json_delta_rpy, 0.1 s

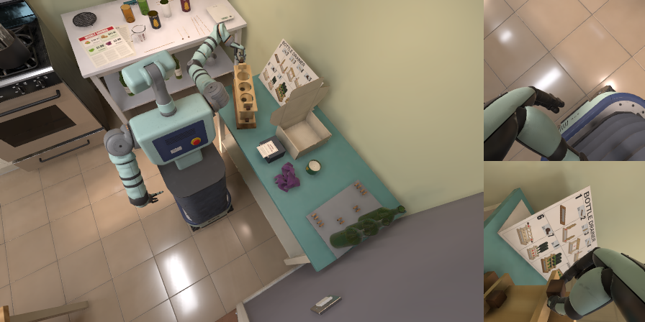R 388 -560 1007, -53 9 -84, -41 -90 16, 9, tips 13 24 104, 13 55 105, 6 38 53. L 32 268 468, 15 -77 -62, -1 -63 78, 81, tips 13 10 103, 18 -89 104, 3 -90 105. Base. Camera -629 60 2036, 36 -25 -90, -49 -87 4

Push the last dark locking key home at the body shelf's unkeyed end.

{"right": {"position": {"x": -0.7, "y": -2.3, "z": -0.6}, "grip": 0.00}}
